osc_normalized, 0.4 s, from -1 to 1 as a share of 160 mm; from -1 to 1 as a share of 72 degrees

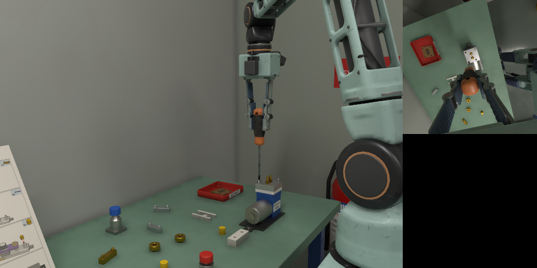R 387 -266 274, 0 0 -100, -100 4 0, 30. Base. Camera -69 605 402, 59 -79 -16, -80 -60 -2

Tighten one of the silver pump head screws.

[-0.018, -0.025, 0.002, -0.001, -0.002, 0.711, 0.69, 0.000, 0.000, 0.000]
